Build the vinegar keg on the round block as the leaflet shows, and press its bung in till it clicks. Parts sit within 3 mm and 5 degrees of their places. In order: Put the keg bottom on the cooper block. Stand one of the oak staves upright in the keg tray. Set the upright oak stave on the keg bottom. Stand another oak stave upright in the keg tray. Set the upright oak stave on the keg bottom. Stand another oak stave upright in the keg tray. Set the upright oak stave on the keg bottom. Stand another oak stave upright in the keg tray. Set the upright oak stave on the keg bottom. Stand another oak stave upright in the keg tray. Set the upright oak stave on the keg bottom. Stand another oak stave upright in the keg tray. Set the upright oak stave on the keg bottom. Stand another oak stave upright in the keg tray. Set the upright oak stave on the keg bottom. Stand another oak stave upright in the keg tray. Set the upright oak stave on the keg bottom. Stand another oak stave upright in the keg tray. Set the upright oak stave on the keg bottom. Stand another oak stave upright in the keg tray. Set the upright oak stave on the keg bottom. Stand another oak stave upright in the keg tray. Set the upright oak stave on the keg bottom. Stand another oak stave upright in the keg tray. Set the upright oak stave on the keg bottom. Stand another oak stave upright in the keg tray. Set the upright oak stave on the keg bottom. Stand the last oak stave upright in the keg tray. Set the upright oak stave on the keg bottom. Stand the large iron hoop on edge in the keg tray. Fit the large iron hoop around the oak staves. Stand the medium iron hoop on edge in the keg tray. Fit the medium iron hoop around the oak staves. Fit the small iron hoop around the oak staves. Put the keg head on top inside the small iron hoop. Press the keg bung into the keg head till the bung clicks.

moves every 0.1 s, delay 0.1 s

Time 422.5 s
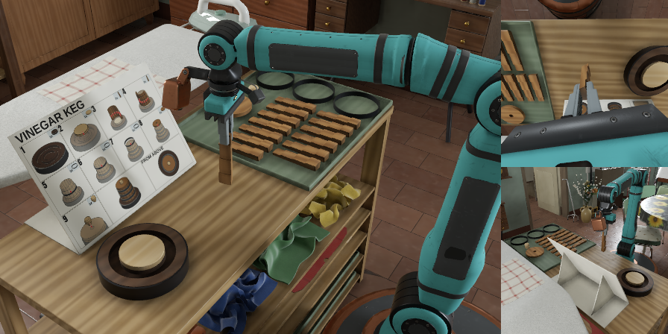C537 R485686518500600500460500408010

R450500448499517500500
R450500448500517501500
R450500448500517501500
R450500447500518501500
R450500448499518501500
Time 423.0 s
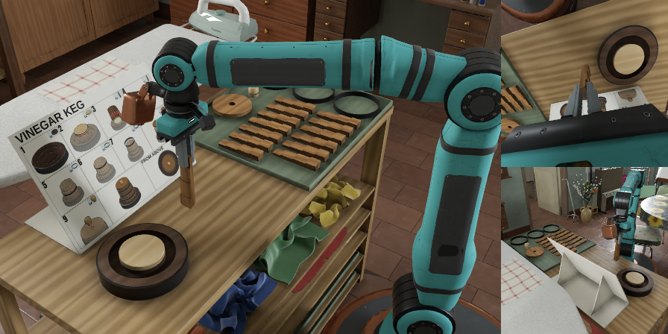C537 R465686498500600501440501420010

R451501448499518500500
R451500449499517500500
R452500450499516500500
R458502456500514501500
R465505463500511501500
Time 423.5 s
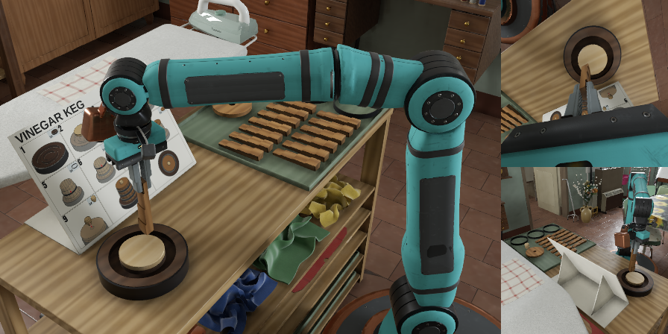C537 R444686477501600500422501437010

R472508470
R477511476499504500500
R480513480
R484513483
R490509488
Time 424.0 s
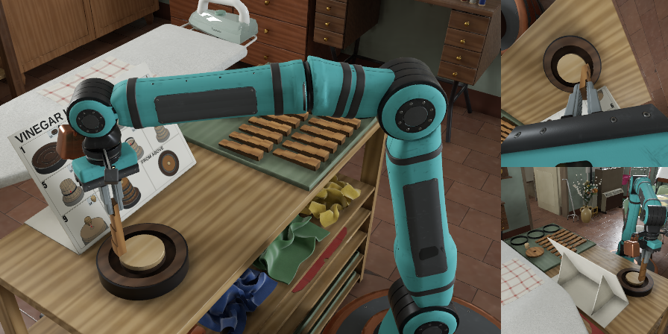C537 R433691466500600500417500444010

hold
hold
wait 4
R502498501
hold
hold
